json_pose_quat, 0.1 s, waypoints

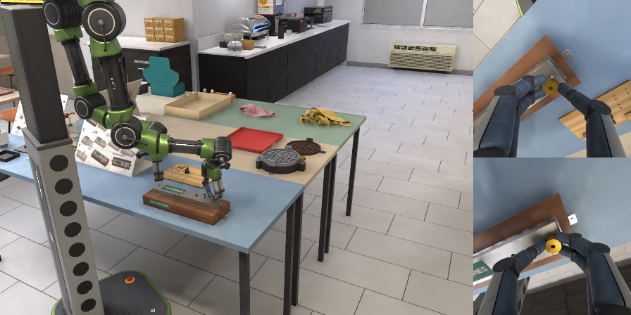R 383 -332 91, 0 0 -100, 7 -100 0, 16, tips 0 -17 145, 12 15 146, -12 17 145. L 272 -76 111, -1 0 -100, 35 94 0, 15, tips 0 16 145, 12 -16 146, -12 -15 147. Base. Camera -406 -1579 902, 54 74 -40, 80 -60 -2
{"right": {"position": [0.383, -0.332, 0.091], "rotation": [0.002, -0.999, -0.034, 0.000], "gripper": 0.016, "thumb": [0.000, -0.017, 0.145], "index": [0.012, 0.015, 0.146], "middle": [-0.012, 0.017, 0.145]}, "left": {"position": [0.272, -0.076, 0.111], "rotation": [0.003, -0.178, -0.984, 0.000], "gripper": 0.015, "thumb": [0.000, 0.016, 0.145], "index": [0.012, -0.016, 0.146], "middle": [-0.012, -0.015, 0.147]}, "base": [0.000, 0.000, 0.000]}

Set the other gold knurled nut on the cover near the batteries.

{"right": {"rotation": [0.001, -0.999, -0.036, 0.000], "gripper": 0.002, "thumb": [0.000, -0.009, 0.142], "index": [0.012, 0.008, 0.143], "middle": [-0.012, 0.010, 0.143]}, "left": {"position": [0.271, -0.075, 0.106], "rotation": [-0.001, -0.178, -0.984, 0.000], "gripper": 0.000, "thumb": [0.000, 0.006, 0.142], "index": [0.012, -0.009, 0.144], "middle": [-0.012, -0.007, 0.143]}}
